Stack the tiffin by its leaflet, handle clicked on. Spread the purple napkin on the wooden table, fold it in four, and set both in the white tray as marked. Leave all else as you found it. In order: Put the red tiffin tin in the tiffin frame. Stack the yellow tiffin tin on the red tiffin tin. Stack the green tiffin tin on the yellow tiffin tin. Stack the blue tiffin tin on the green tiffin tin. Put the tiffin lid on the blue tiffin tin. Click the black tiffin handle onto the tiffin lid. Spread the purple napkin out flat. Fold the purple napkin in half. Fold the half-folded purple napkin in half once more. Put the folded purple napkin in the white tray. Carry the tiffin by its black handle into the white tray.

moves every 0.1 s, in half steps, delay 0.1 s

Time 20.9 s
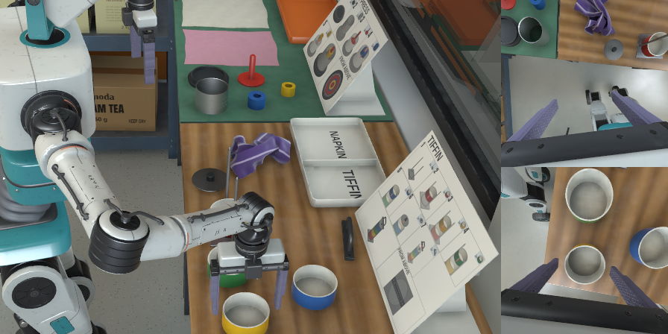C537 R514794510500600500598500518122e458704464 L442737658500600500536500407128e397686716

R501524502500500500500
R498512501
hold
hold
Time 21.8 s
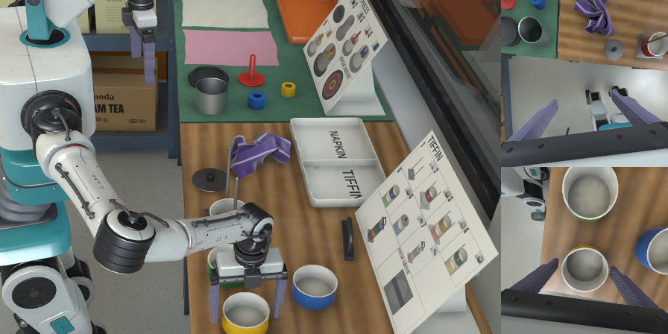C537 R514798510500600500598500518114e460705465 L442737658500600500536500407128e397686716

hold
hold
hold
R500484500
R500464500
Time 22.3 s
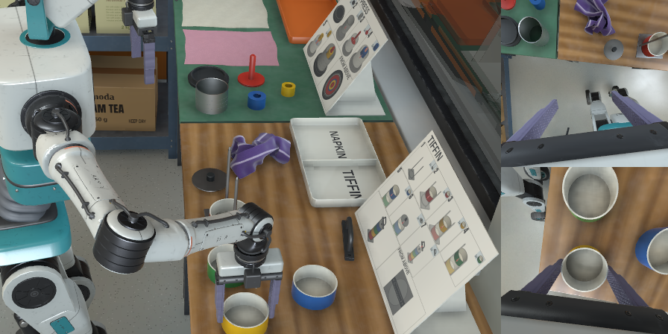C537 R514797510500600500598500518099e459704464 L442737658500600500536500407128e397686716

R500436506
R499414511
R498402523
R496400532e508482506
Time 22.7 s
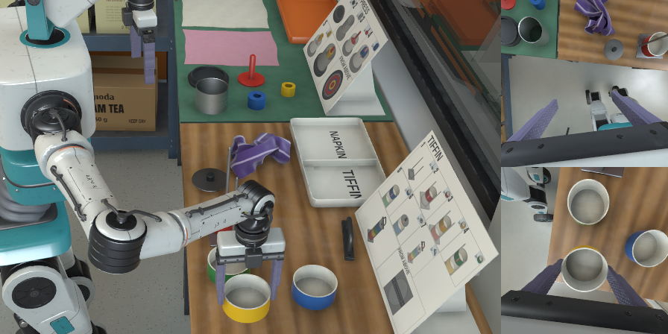C537 R514783512501600500598499517099e457703463 L442737658500600500536500407128e397686716

R495406546e520478514
R492412559e531480521
R490422569e539478527
R489428577e545470535
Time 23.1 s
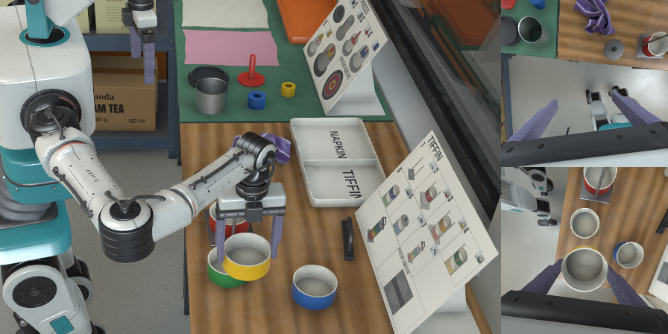C537 R512762523501600500598499517099e461699466 L442737658500600500536500407128e397686716

R487438587
R486448593
R488456597
R487460600
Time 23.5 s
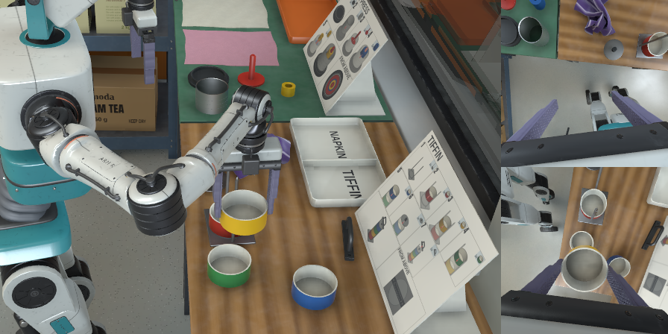C537 R509749542500600499598500518099e472693475 L442737658500600500536500407128e397686716

R486466601
R487470603e545466575
R486474604e540468579
R486478604e536472583
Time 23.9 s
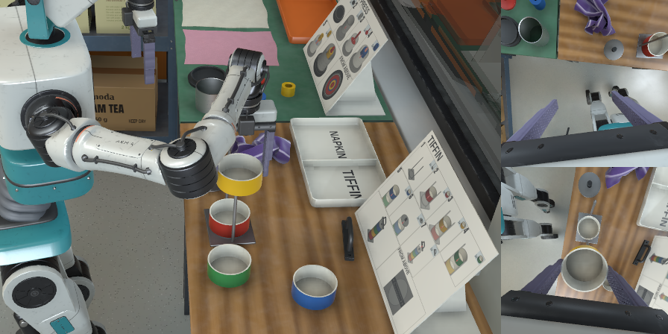C537 R506742564500600499598500517099e483686491 L442737658500600500536500407128e398686716

R486490598e530480582
R488502588e523488574
R492516559e516500550
R496524529e508506522
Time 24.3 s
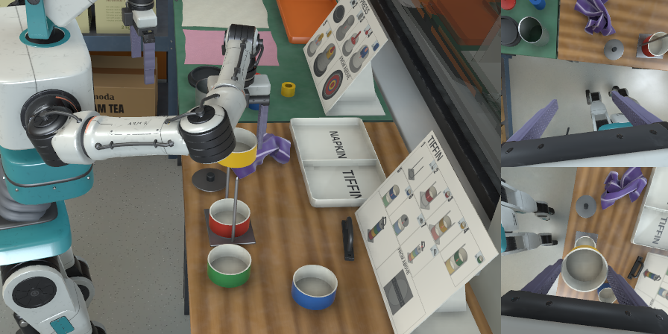C537 R503741585500600499598500518099e490681510 L442737658500600500536500407128e397686716

R498518510
hold
hold
hold
R502514499
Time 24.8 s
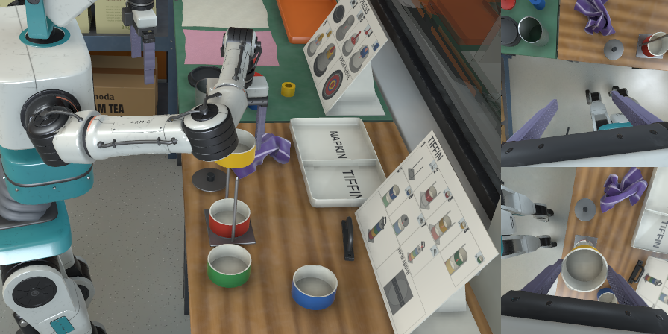C537 R503744587500600500598500518099e491682513 L442737658500600500536500407128e397686716

R500534497
R500558497
R500578500
R500592500
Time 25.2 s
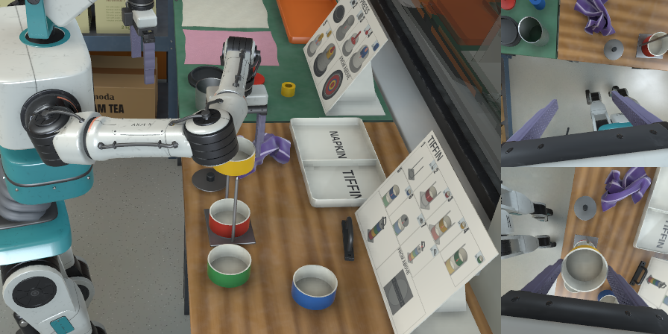C537 R503751587500600500598500517099e492685512 L442737658500600500536500407128e397686716

R500598500e506538498
R500598500e505536503
R498592501
R500574500
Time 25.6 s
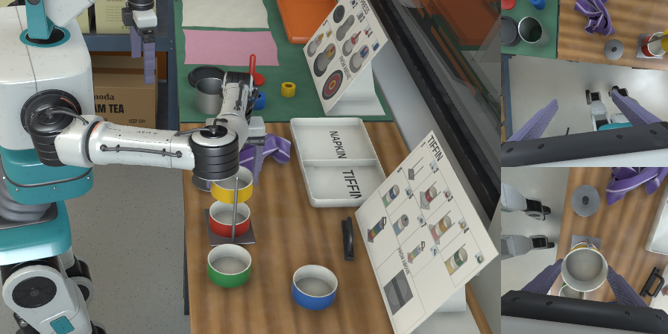C537 R503772587500600500598500518099e494694513 L442737658500600500536500407128e397686716

R500554500
R500536500
R499522498
R500510500
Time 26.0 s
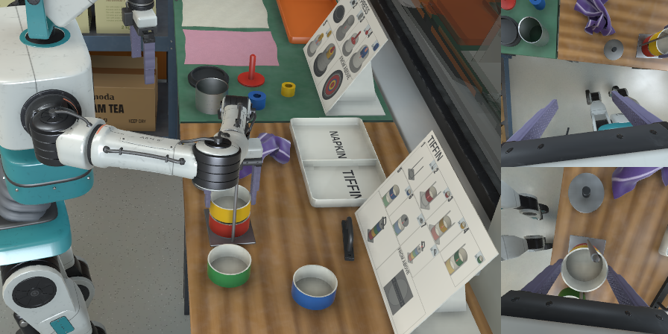C537 R503786587500600500598500518099e494701514 L442737658500600500536500407128e397686716

hold
R500502500
hold
R500502500500500500517
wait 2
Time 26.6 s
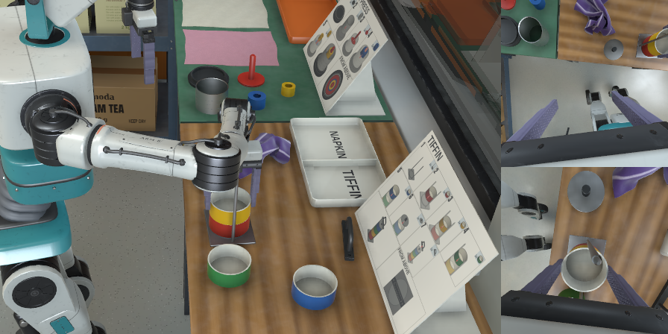C537 R503787587500600500598500518099e494701514 L442737658500600500536500407128e397686716

hold
R499502498
hold
R500498500
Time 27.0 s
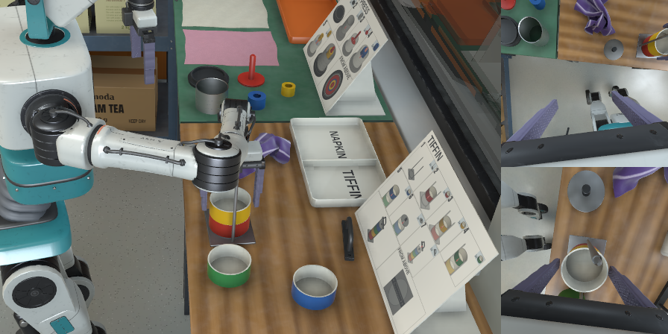C537 R503787587500600500598500518116e494701514 L442737658500600500536500407128e397686716

R500482500
R500466497
R502454480
R502452462500500500506e488470461
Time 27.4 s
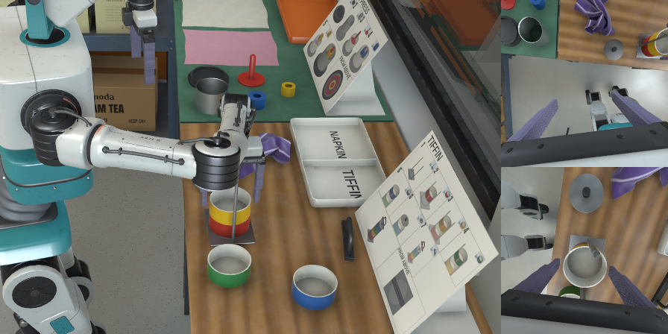C537 R503782586500600500598500518116e494700513 L442737658500600500536500407128e397686716

R501474433
R503502411
R502518397
R500524395
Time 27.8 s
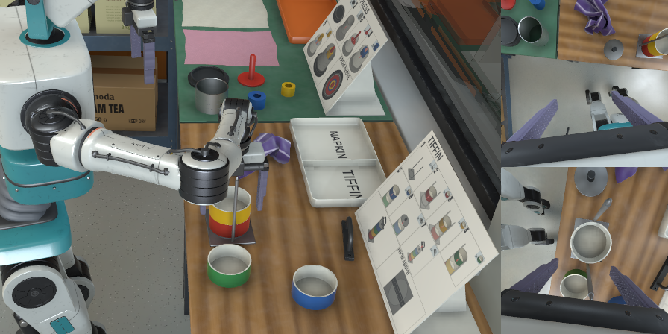C537 R503778570501600500598499518122e490697500 L442737658500600500536500407128e397686716

R501530399
R503534411
R502534441
R501532470
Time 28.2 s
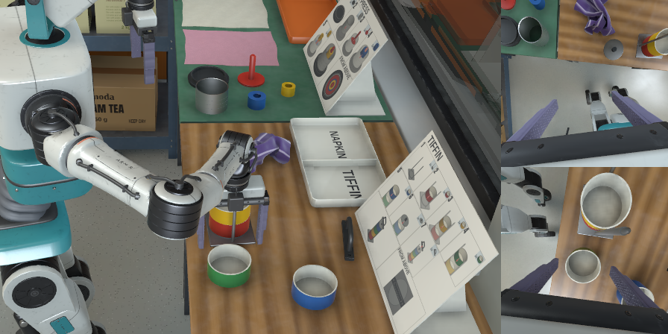C537 R504786548500600500598500518122e477701480 L442737658500600500536500407128e397686716

R499520490
R500506497
hold
hold
R501510502e504498502
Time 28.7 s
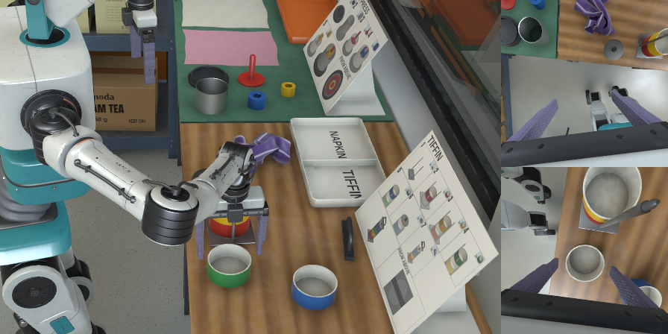C537 R504788547500600500598500518122e477702479 L442737658500600500536500407128e397686716

R501520502e505500503
R500532500e505506506
R499538498e504510505
R499534498
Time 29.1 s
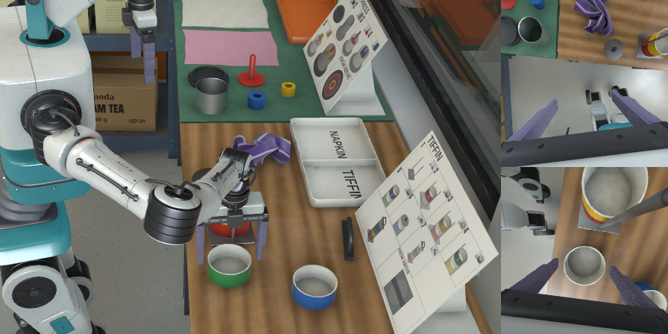C537 R504794547500600500598500517122e478703480 L442737658500600500536500407128e397686716

R500524500
R498514501
hold
hold
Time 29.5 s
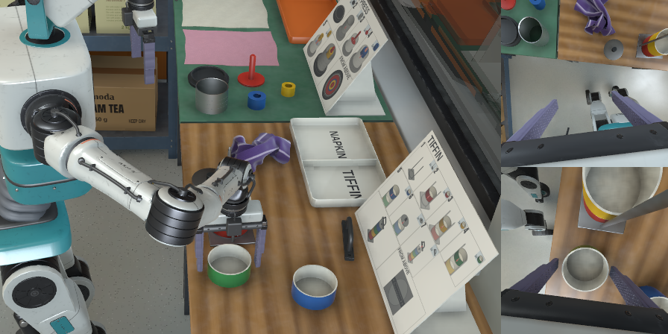C537 R504798547500600500598500518122e478704481 L442737658500600500536500407128e397686716

R502498499500500500463
R502500499
hold
hold
hold
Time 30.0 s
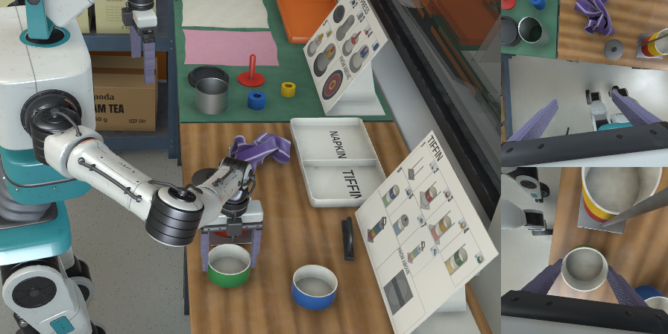C537 R504798547500600500598500517099e478704481 L442737658500600500536500407128e397686716

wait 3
R500484500
R500462500
R501432502
R498410501
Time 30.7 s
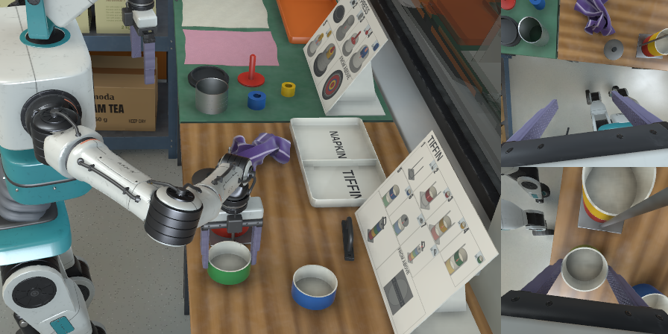C537 R504794547500600500598500517099e478703480 L442737658500600500536500407128e397686716

R498396501
R500392500e491464492
R500390500
R500390503
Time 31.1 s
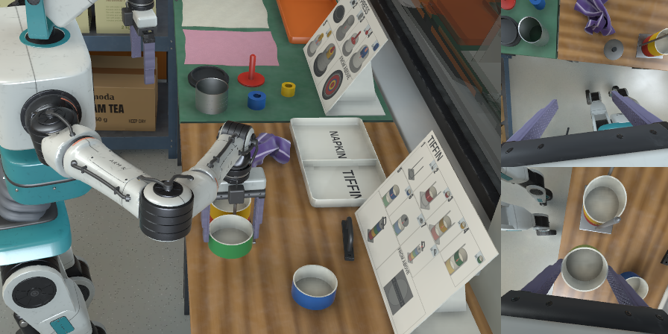C537 R504770547501600500598499517099e475695478 L442737658500600500536500407128e397686716

R499394514
R500400531
R501416560e533454551
R500436584500500500500e541450570
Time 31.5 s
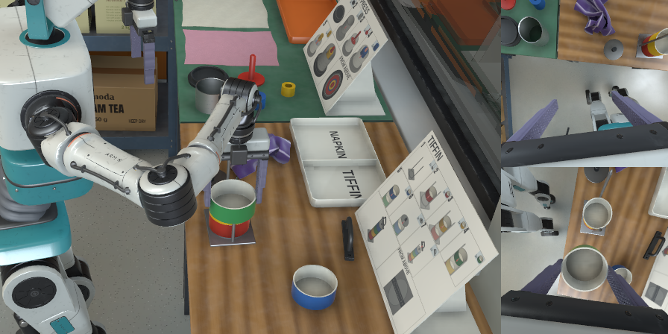C537 R504749550500600500598500518099e477690481 L442737658500600500536500407128e397686716

R499462598
R498484606
R497500605
R497508596
